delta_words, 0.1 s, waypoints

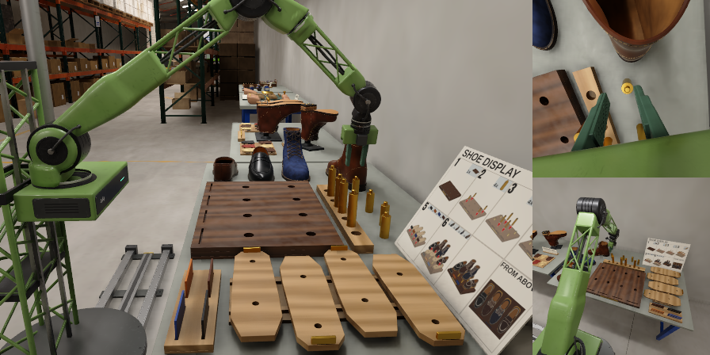R 310 353 1326, -2 98 20, 100 1 4, 40. Base. Camera 467, 0 29 96, 100 -1 0

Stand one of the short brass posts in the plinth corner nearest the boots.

R right 9 down 21 away 4 ccw 1 B500500500
